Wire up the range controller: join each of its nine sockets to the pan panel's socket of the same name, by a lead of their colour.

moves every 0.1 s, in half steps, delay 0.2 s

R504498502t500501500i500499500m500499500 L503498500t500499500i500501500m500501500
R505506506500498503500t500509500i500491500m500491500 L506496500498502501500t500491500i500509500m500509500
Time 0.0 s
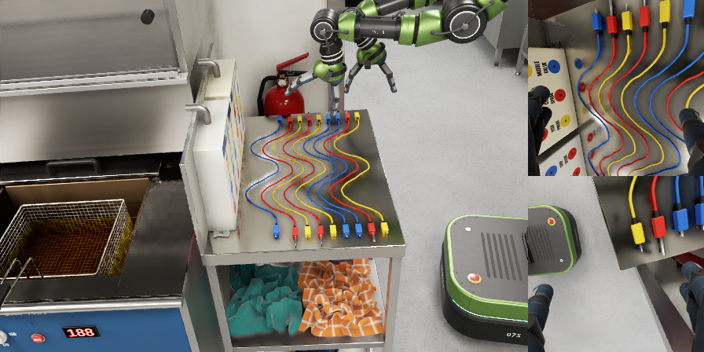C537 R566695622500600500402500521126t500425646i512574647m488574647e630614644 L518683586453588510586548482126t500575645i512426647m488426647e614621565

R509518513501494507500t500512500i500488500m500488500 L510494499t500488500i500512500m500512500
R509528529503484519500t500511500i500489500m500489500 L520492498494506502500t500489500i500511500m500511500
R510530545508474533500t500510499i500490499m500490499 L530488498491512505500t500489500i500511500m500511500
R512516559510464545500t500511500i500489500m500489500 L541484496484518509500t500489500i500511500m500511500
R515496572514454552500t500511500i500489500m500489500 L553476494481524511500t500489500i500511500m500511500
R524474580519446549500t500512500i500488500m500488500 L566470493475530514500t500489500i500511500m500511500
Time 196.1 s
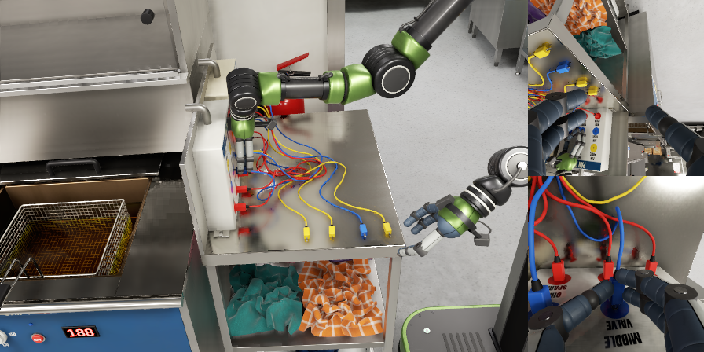C537 R470688517494598481515482403004t500490643i512508645m488513647e561635529 L558682437438573529457500410060t500539645i512462647m488462647e685637423

Rt500523487i500483491m500476487
R497496503
R494496502501500504500t500522488m500475487
R491494502501500507500
R487492503501500510500
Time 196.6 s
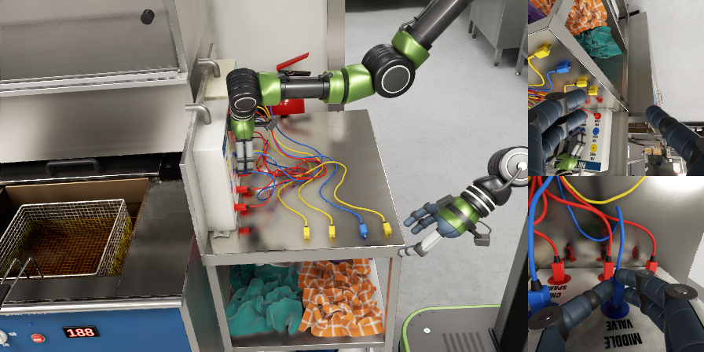C537 R470688517494598481515482403004t500490643i512508645m488513647e561635529 L558682437438573529457500409060t500539645i512462647m488462647e685637423

R484492503499500511500
R481492503
R480494504499500508500
R477498501501500507500t500517490i500485492m500483492
R477500501t500513493i500488494m500486494
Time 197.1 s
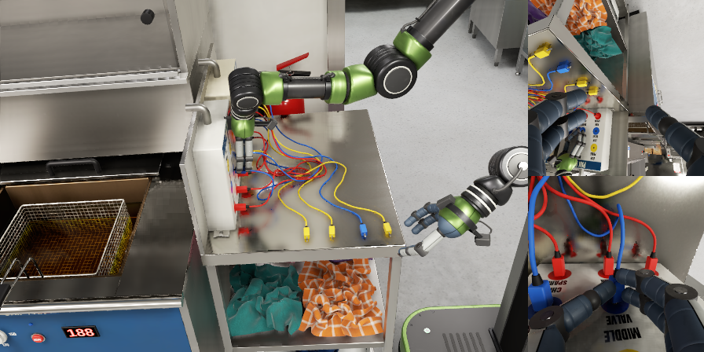C537 R469687517490598482516483403000t500492642i512509645m488510645e561636529 L558682437438573529457500410060t500539645i512462647m488462647e685637423

Rt500509496i500491496m500489495
R482500500t500505498i500493497m500492497
R490500501500502503500t500501500i500496499m500495498
R498500501498502501500t500497502i500499500m500498500
hold
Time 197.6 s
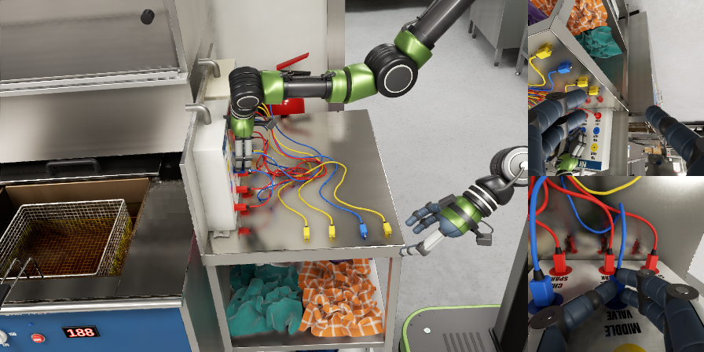C537 R469687517489598482517484403000t500493642i512509645m488510646e561635529 L559682437438573529457500410060t500539645i512462647m488462647e685638423

R500502503t500499501
hold
hold
R498502501
R501502502t500502499m500497499
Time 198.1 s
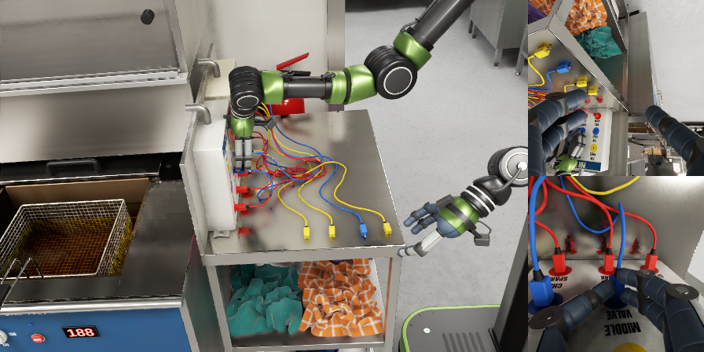C537 R469687517489598481517483403003t500490643i512510645m488510646e562636529 L558682437438573529457500409060t500539645i512462647m488462647e685637423

R504502502
hold
Rt500501500
hold
hold
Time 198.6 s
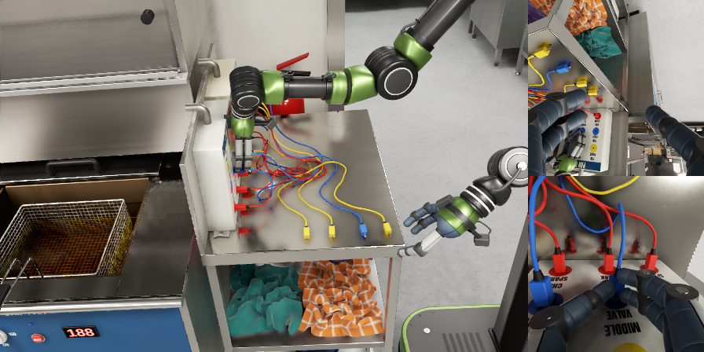C537 R469687517488597481517483403002t500491643i512510645m488510646e562637530 L557682437438573529457500409060t500539645i512462647m488462647e685638423

R504502502
hold
Rt500502499
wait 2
Rt500501500i500499500m500499500
Rt500499500i500499500m500499500
Rt500498500i500502500m500502500
Rt500497500i500503500m500503500
Rt500496500i500505500m500505500
hold
Rm500504500
hold
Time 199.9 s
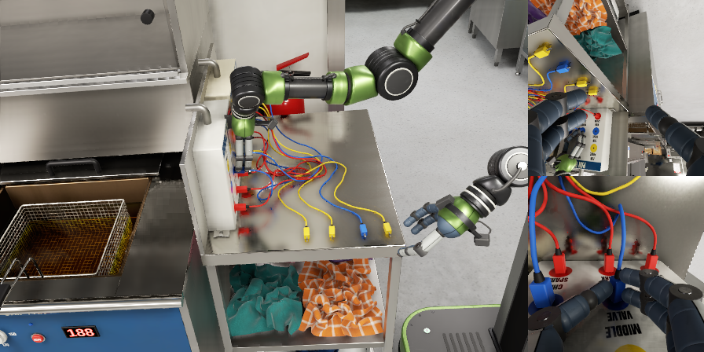C537 R469687517488598481516483403009t500487643i512513645m488513646e563637530 L558682437438573529457500410060t500539645i512462647m488462647e685637423

R506488500m500501500
R511472501t500498501i500501500m500501500
R533456492501490502500t500497502i500502501
R566444482501474502500t500496502
R600448466503456503500i500502501m500501501
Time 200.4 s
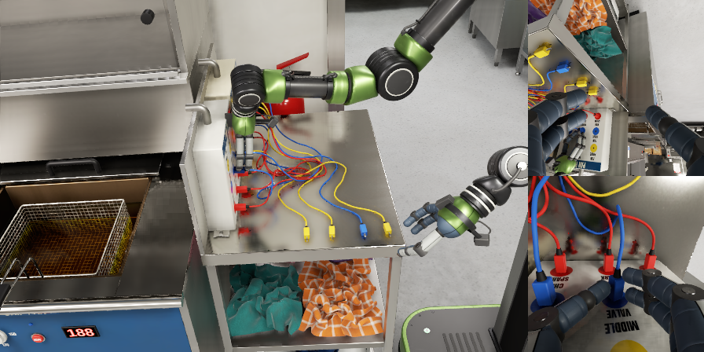C537 R470685517488598481516484403014t500485644i512515646m488516646e563637530 L558682437438573529457500410060t500539645i512462647m488462647e685637423

R625462452504438505500
R638482443504428505500t500499500
R643496436505420506500
R642504434505418506500
R641510433505418506500
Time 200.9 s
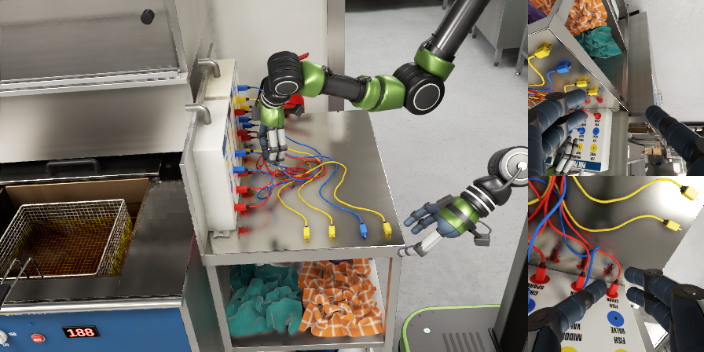C537 R490678509492598480549487414019t500482645i512517647m488518647e579648530 L558682437438573529457500410060t500539645i512462647m488462647e685637423

R638516433504420505500
R638522433504420505500
R636532431502420506500
R635544432502418506500
R623562437502422506500
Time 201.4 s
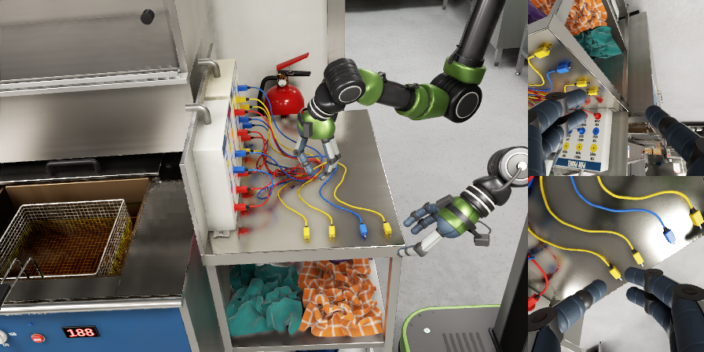C537 R518681495499598482588492454019t500482645i512517647m488518647e602658533 L558682437438573529457500410060t500539645i512462647m488462647e685638423

R609580445503430503500
R584588459503446503500
R553582475
R528560489
R510534496
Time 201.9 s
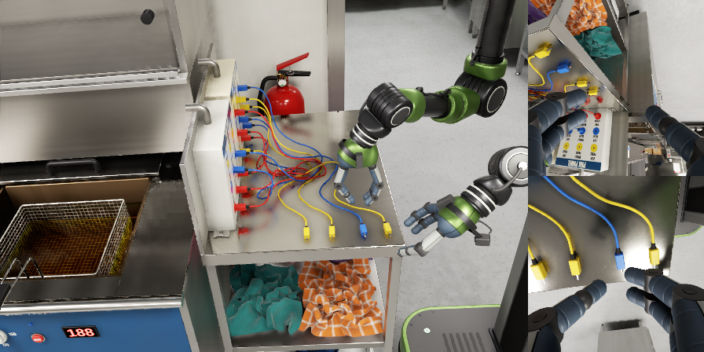C537 R541696483504599486600496502019t500482645i512517647m488518647e622661542 L558682437438573529457500410060t500539645i512462647m488462647e685638423

hold
hold
hold
hold
R497522500497500500500
R495544497497498500500
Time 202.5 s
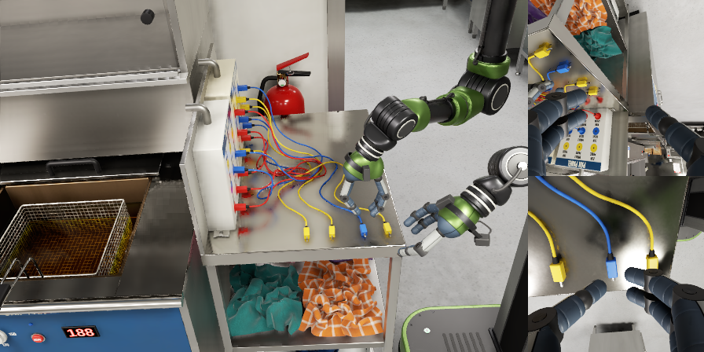C537 R542700482504599485600496504019t500482645i512517647m488518647e624661544 L558682437438573529457500410060t500539645i512462647m488462647e685638423

R496558498
R499558498
R500548500
R500536500
R500520500
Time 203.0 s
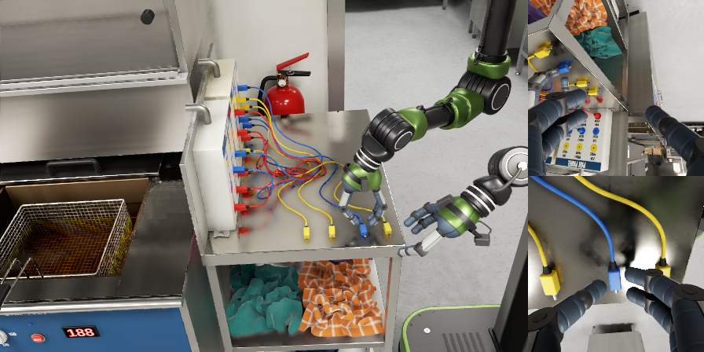C537 R542709481505599484600496505019t500482645i512517647m488518647e624661544 L558682437438573529457500409060t500539645i512462647m488462647e685638423

hold
hold
R501502502
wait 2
Rt500505500i500495500m500494500
hold
Rt500505500m500494500
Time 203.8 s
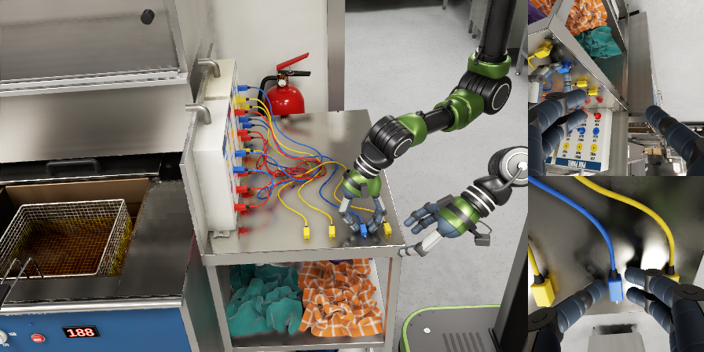C537 R542712481504599484600496504019t500482645i512517646m488517647e625661544 L558682437438573529457500409060t500539645i512462647m488462647e685637423

Rt500502500i500495500m500498499
Rt500505498i500496499m500495498
Rt500516492i500488495m500486494
Rt500526486i500481491m500479490
Rt500527485i500479490m500477489
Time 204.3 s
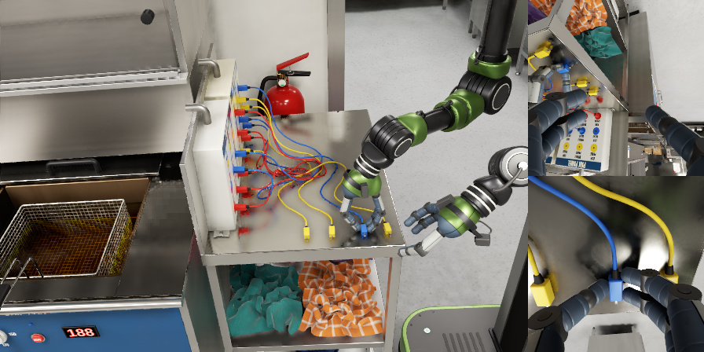C537 R542712481505599484600496504010t500486645i512513647m488513647e625661544 L558682437438573529457500410060t500539645i512462647m488462647e685637423

Ri500479490
Rt500525486
R500490503
R500474503
R495446507500508500500t500522488i500481491m500479490
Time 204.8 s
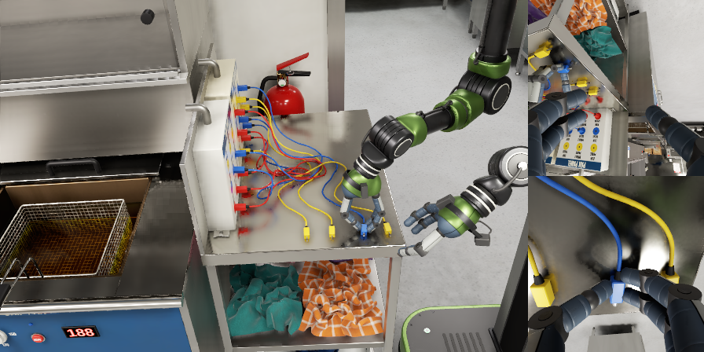C537 R542712481504599484600496504006t500489644i512513646m488512647e625661544 L558682437438573529457500409060t500539645i512462647m488462647e685638423

R491416511499522498500t500516492i500486494m500484493
R482394516497540497500
R473386521498558494500t500519490i500483492m500481491
R457392524496572493500t500522488i500481491m500479490
R440404529496578493500t500524486i500479490m500477488
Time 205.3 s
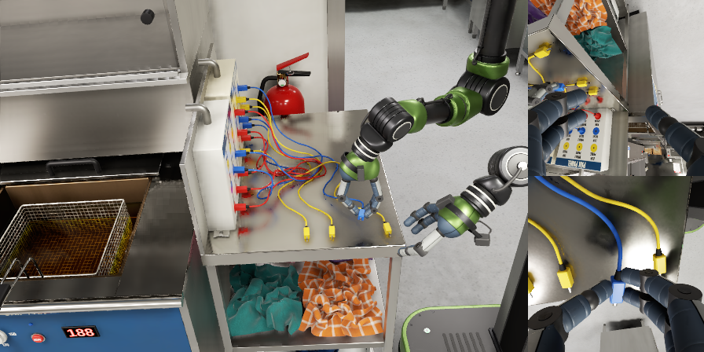C537 R539697484503598482599495487007t500489643i512513646m488512647e622661542 L558682437438573529457500410060t500539645i512462647m488462647e685638423

R421420532496582493500
R407440534496582493500
R396458533496582493500
R390476532496580493500
R387490532498580494500
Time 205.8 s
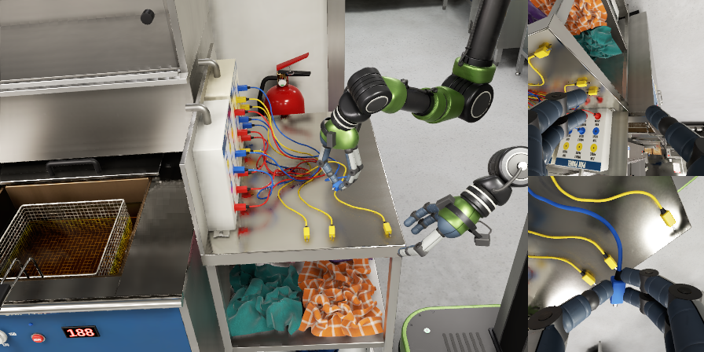C537 R526682489498598479580489441006t500490643i512513646m488512647e610660534 L558682437438573529457500409060t500539645i512462647m488462647e685638423

R386500531498580494500
R385508529498580494500
R385516526496580493500
R378522524498568494500
R365530522
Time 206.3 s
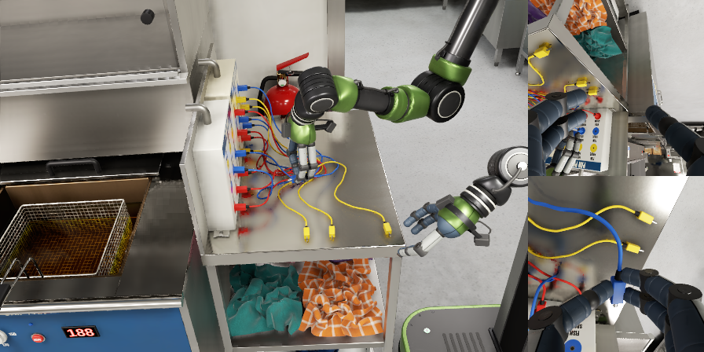C537 R503681495491598480536484408006t500490643i512513646m488513647e590653526 L558682437438573529457500409060t500539645i512462647m488462647e685637423

R370532518500520500500
R396528514
R433518508
hold
hold
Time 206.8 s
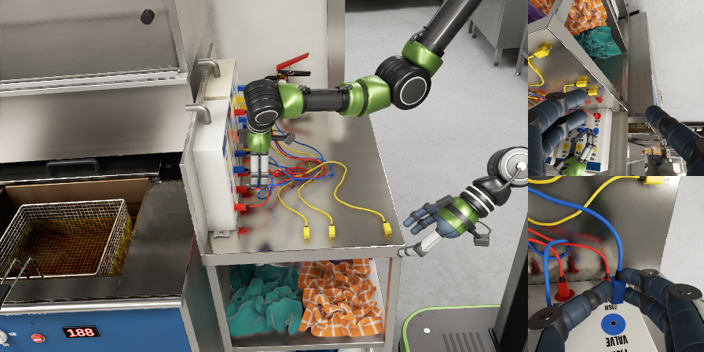C537 R477688499489598482512483402006t500490643i512513646m488513647e566638522 L557682437438573529457500409060t500539645i512462647m488462647e685637423

hold
R501500502
hold
hold
hold
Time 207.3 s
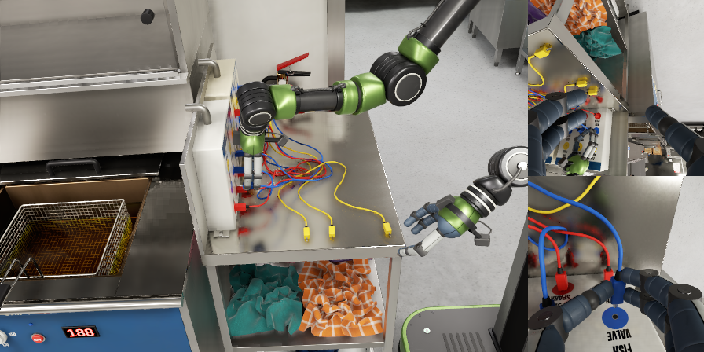C537 R475688499488598482513483402006t500490643i512513646m488513647e565637522 L558682437438573529457500410060t500539645i512462647m488462647e685637423

hold
hold
hold
hold
hold
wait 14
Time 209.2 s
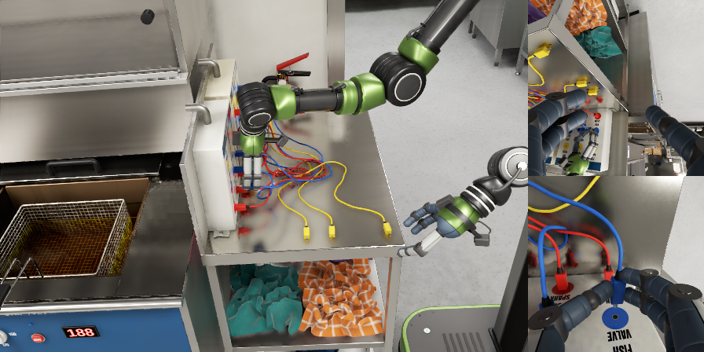C537 R475688499488598482513483402006t500490643i512513646m488513647e565637522 L558682437438573529457500410060t500539645i512462647m488462647e685637423

hold
hold
hold
hold
hold
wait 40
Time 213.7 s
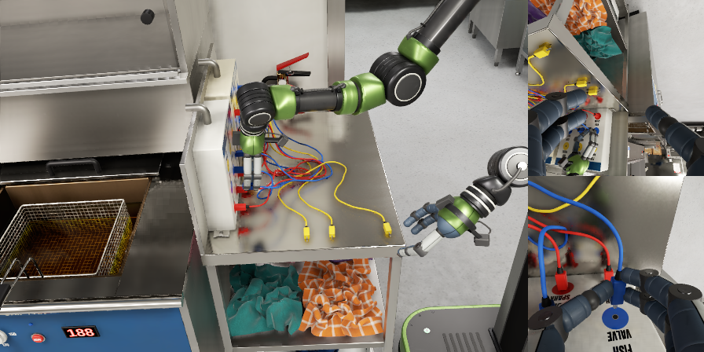C537 R475688499488598482513483402006t500490643i512513646m488513647e565637522 L558682437438573529457500410060t500539645i512462647m488462647e685637423

hold
hold
hold
hold
hold
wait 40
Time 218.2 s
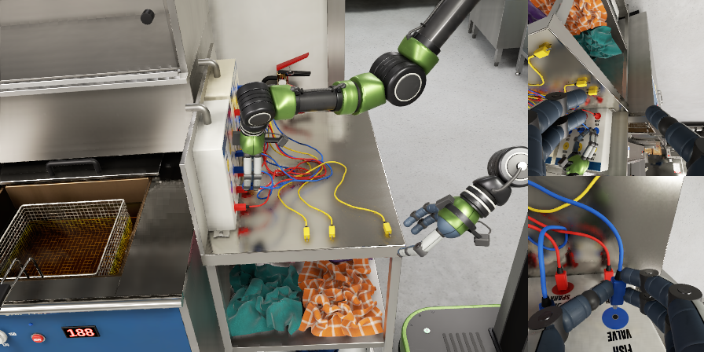C537 R475688499488598482513483402006t500490643i512513646m488513647e565637522 L558682437438573529457500410060t500539645i512462647m488462647e685637423

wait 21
R491500502502492499500
R483502502503486497500
R476502503504486499500
R477500501
R477500501501496502500
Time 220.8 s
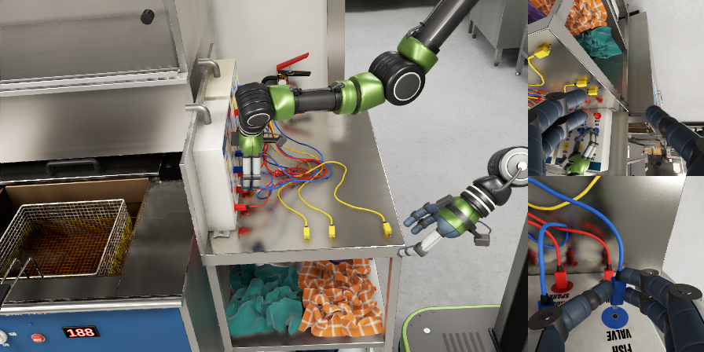C537 R474688499489598482516484403006t500490643i512513646m488513647e564636522 L558682437438573529457500409060t500539645i512462647m488462647e685637423

R480498502
R480498502500500503500
R480496502498500504500
R474496501
R473496502
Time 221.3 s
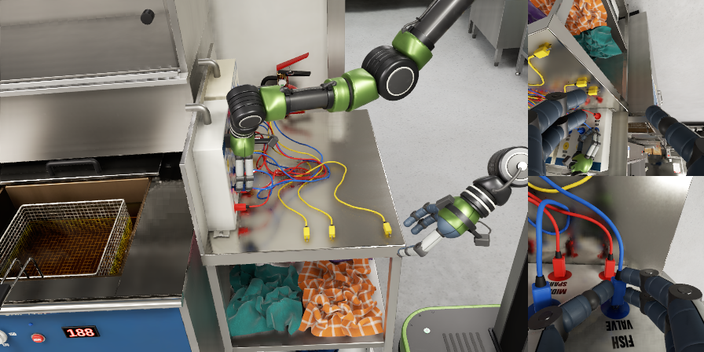C537 R470689499491598483520485403006t500490643i512513646m488513647e560632521 L558682437438573529457500409060t500539645i512462647m488462647e685637423

R473496502500500506500
hold
R489498502500502503500
R496498501
R498498501
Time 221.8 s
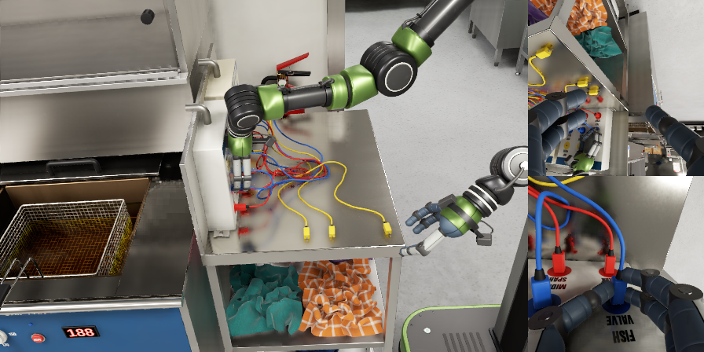C537 R468689499490598482521485403006t500491642i512514646m488513647e558630520 L559682437438573529457500409060t500539645i512462647m488462647e685638423

hold
hold
hold
hold
R498498501500500500500
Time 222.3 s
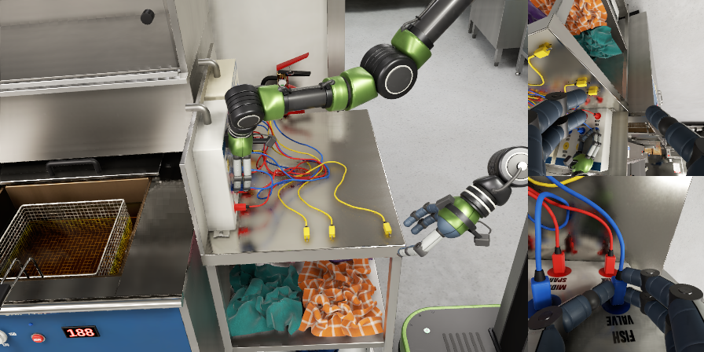C537 R468689499490598482520485403006t500491642i512514646m488513647e559631521 L558682437438573529457500410060t500539645i512462647m488462647e685638423

R504498502
hold
hold
hold
hold
hold
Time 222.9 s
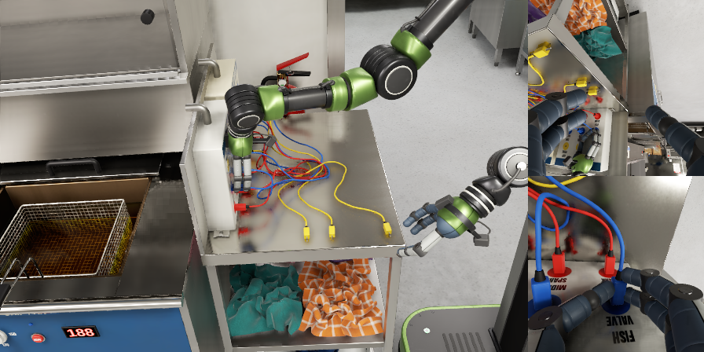C537 R469689499490598482520485403006t500491642i512514646m488513647e559631521 L557682437438573529457500409060t500539645i512462647m488462647e685637423

hold
Rt500520490i500481491m500479490
Rt500509497i500490496m500489495
Rt500496502i500500499m500500499
Rt500492503i500504501m500504500
Rt500491502i500504500m500504499
Rt500492502i500504501m500504500
Rt500497501i500502501m500502500
hold
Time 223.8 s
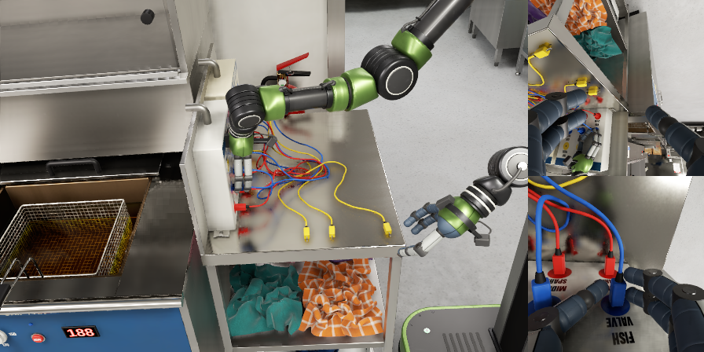C537 R469689499490598483520485403018t500482645i512517646m488517646e560632521 L558682437438573529457500410060t500539645i512462647m488462647e685637423

R506486500t500501500i500499500
R514466501t500501499
R531450496500488503500
R556444488500470503500
R576454481503448503500
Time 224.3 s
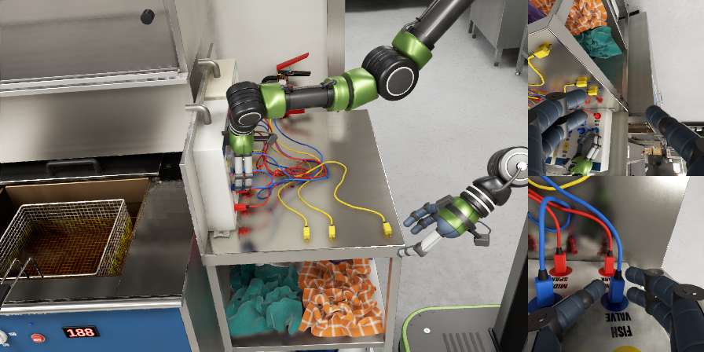C537 R470686499490598482520485403020t500481646i512518647m488518647e560632521 L557682437438573529457500410060t500539645i512462647m488462647e685637423

R587470472504432505500
R590488466505424506500
R590502461504420507500
R589512462504420507500
R588522460504418507500
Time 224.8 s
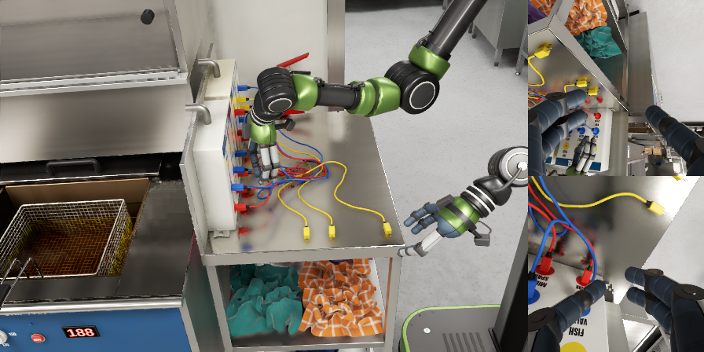C537 R484679494494598481556488418020t500481645i512518647m488518647e573643522 L558682437438573529457500410060t500539645i512462647m488462647e685637423

R582532460504420507500
R578544461504420507500
R568556465504420507500
R556570473504420507500
R541574480502432506500
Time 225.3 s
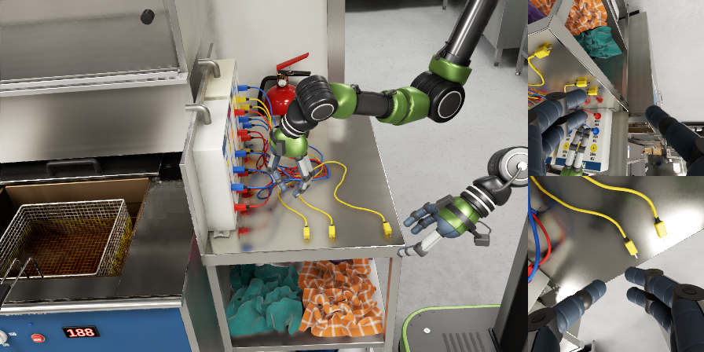C537 R501685485499598482591493460020t500481645i512518647m488518647e590653526 L558682437438573529457500410060t500539645i512462647m488462647e685637423

R526574488501454504500
R516558494
R509536498498490501500
hold
hold
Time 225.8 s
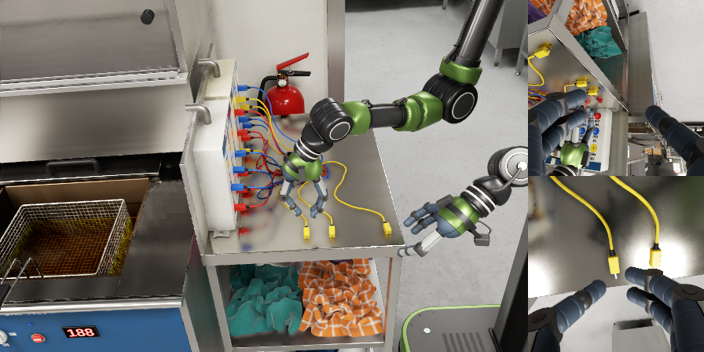C537 R508699482503599484600497496020t500481645i512518647m488518647e599657530 L558682437438573529457500409060t500539645i512462647m488462647e685638423

hold
hold
R500522500502500499500
R498546501502498499500
R498560501
R498558501
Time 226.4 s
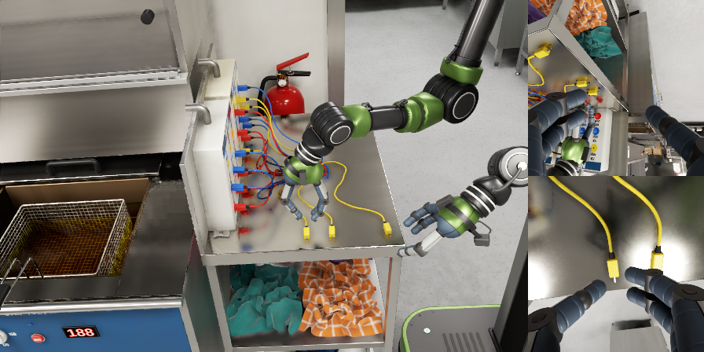C537 R508702482503599484600497497020t500481645i512518647m488518647e599657530 L558682437438573529457500410060t500539645i512462647m488462647e685638423

R501546502
R501534502
R503520500
hold
hold
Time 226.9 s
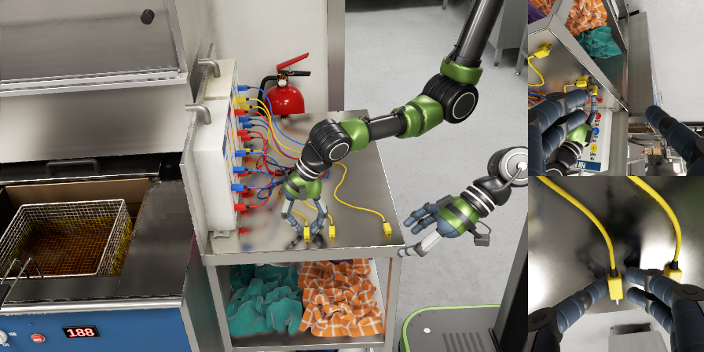C537 R507712482503599485600496498020t500481645i512518647m488518647e599657530 L558682437438573529457500409060t500539645i512462647m488462647e685638423

R501502502
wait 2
Rt500504500i500495500m500495500
hold
Rt500504500m500495500
Rt500504500i500495500m500495500
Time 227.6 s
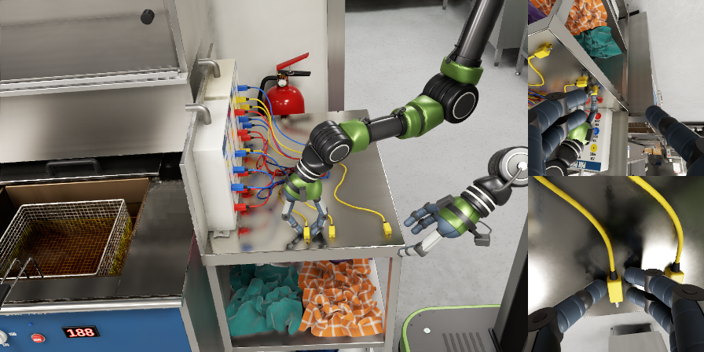C537 R507712482503599485600496498016t500483645i512516646m488516647e599657530 L558682437438573529457500409060t500539645i512462647m488462647e685637423

Rt500500501i500499500m500499500
Rt500510496i500492497m500492497
Rt500520489i500484493m500484492
Rt500527484i500479490m500478489
hold
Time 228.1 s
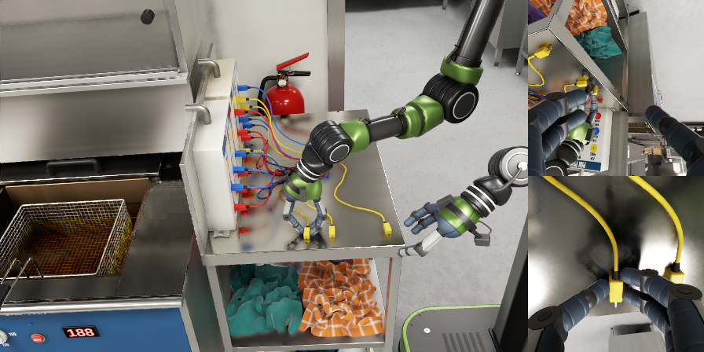C537 R507712482503599485600496498009t500487645i512512646m488512647e599657530 L558682437438573529457500409060t500539645i512462647m488462647e685638423

Ri500479490m500478489
R503492503
R502478506
R501450513499506498500t500521488i500481491m500480490
R498420523499516498500t500516492i500485494m500484493
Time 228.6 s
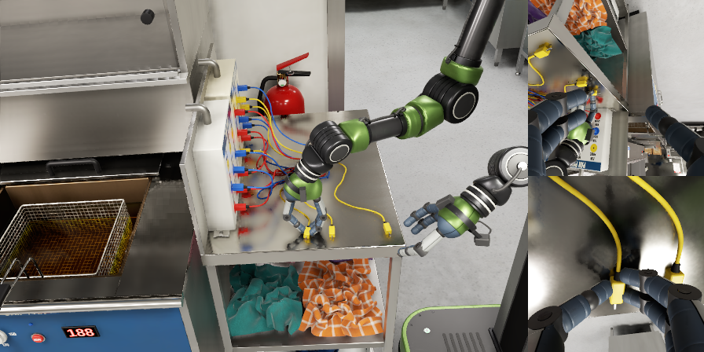C537 R508712482503599485600496498006t500489643i512512646m488512646e599657530 L558682437438573529457500409060t500539645i512462647m488462647e685638423

R498396531497534497500
R497384540496552495500
R494382548495568494500t500519491i500483493m500482492
R491384556496576493500t500522489i500481492m500480491
R486388566496580493500t500524487i500479490m500478489
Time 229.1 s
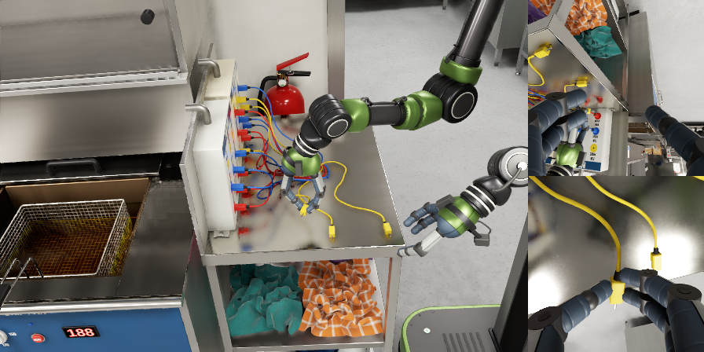C537 R507695487502598482598494479007t500489643i512512646m488512646e599657531 L558682437438573529457500410060t500539645i512462647m488462647e685638423

R481396575495582491500
R474408586495582491500
R468424597495582491500
R460440606496582493500
R454458612496582493500
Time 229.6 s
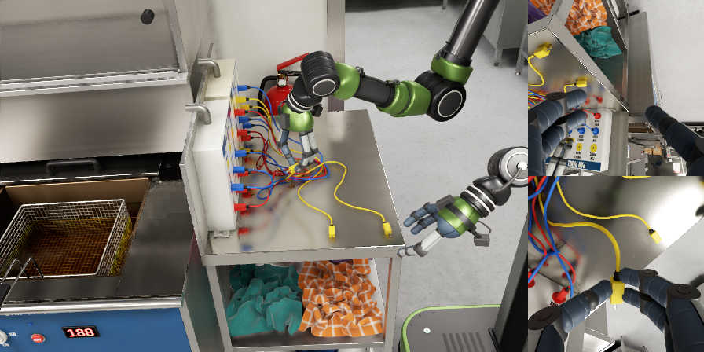C537 R502673503495598479567487427006t500489643i512512646m488512646e589653530 L558682437438573529457500410060t500539645i512462647m488462647e685637423

R446476614496580493500
R437492616496574493500t500522488i500481491m500480490
R420504610498560494500t500516492i500486494m500484493
R404518597
R403522574t500518491i500484493m500483492
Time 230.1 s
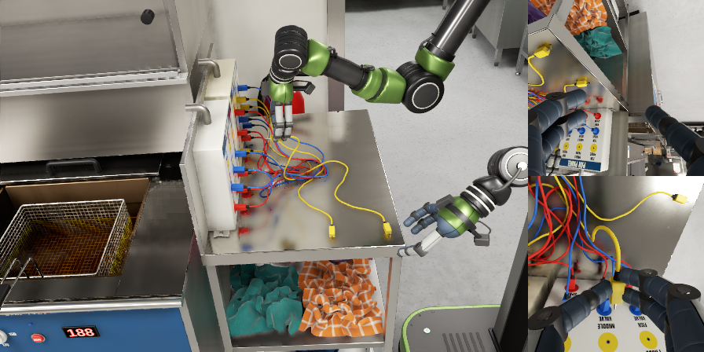C537 R492668523490597479524482405006t500489643i512512646m488512646e580649533 L558682437438573529457500410060t500539645i512462647m488462647e685637423

R418520546t500521489i500482492m500481491
R445512522501502502500t500523488i500480491m500479490
Rt500524487i500479490m500478489
Rt500522488i500481491m500480490
Rt500516492i500486494m500484493
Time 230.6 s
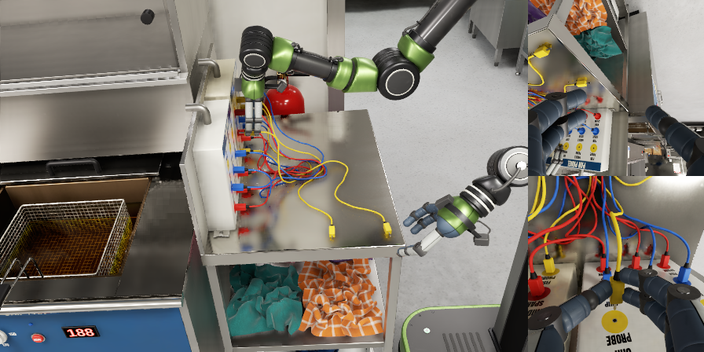C537 R475672535489597481513482402006t500489643i512512646m488512646e566641537 L557682437438573529457500409060t500539645i512462647m488462647e685637423

R501498502
hold
hold
R497496500500496497500
R494494500502492496500
R489494499
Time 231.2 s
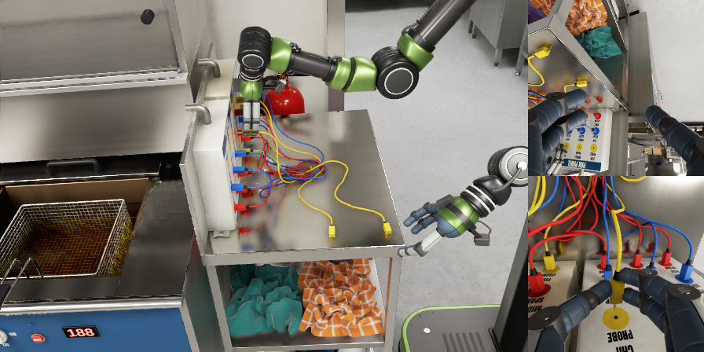C537 R475672535488597481513482402007t500488643i512512646m488512646e566641537 L558682437438573529457500410060t500539645i512462647m488462647e685637423

R483496499
R479498500
R476498500
R474498501500500503500
R474498501
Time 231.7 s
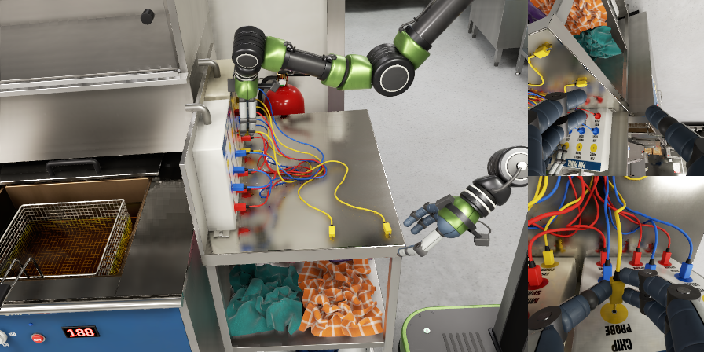C537 R472672535491598481516483403007t500488643i512512646m488512646e563638537 L558682437438573529457500409060t500539645i512462647m488462647e685637423

R472498501t500519491i500483493m500482492
R470498502500500506500t500522488i500481491m500480490
R472498501t500524487i500479490m500478490
R480500502500500503500m500478489
R490498501
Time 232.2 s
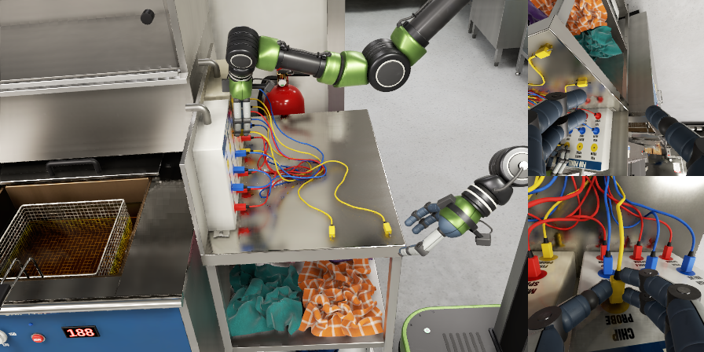C537 R469671535490598481516483403007t500489643i512512646m488512646e559635537 L558682437438573529457500410060t500539645i512462647m488462647e685638423

R498498501500502500500
R500498500
hold
hold
hold
